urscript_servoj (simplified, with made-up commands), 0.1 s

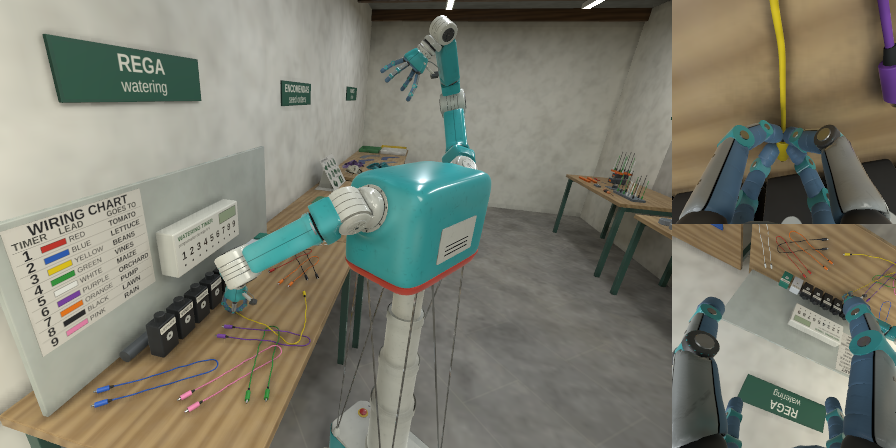R joints 132 64 -42 90 114 -115 -26, 286 -185 817, 57 28 -77, -26 95 15, 126, tips 0 -73 123, 72 0 123, 0 72 123, -72 0 123. L joints 36 52 -61 79 52 -55 6, 483 388 13, 25 5 -97, -82 54 -18, 10, tips 0 8 121, 10 0 122, 0 -16 123, -12 0 123. Torso joints 606. Base. Camera -511 839 777, 67 -64 -36, -68 -73 5
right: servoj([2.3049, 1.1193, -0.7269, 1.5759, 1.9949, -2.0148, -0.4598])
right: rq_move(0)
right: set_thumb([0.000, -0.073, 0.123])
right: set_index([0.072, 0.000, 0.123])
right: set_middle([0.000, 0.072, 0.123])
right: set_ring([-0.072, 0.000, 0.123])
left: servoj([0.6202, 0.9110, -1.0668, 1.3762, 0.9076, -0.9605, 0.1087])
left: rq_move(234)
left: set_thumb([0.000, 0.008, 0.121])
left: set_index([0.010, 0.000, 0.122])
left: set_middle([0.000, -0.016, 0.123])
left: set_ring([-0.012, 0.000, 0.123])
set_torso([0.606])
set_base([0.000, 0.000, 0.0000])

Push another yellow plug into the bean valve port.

right: servoj([2.3049, 1.1164, -0.7285, 1.5732, 1.9925, -2.0145, -0.4616])
left: servoj([0.6194, 0.9055, -1.0691, 1.3646, 0.9100, -0.9575, 0.1036])
left: rq_move(255)
left: set_thumb([0.000, -0.012, 0.107])
left: set_index([-0.020, 0.000, 0.098])
left: set_middle([0.000, 0.016, 0.099])
left: set_ring([0.021, 0.000, 0.097])
set_base([0.000, 0.000, 0.0007])
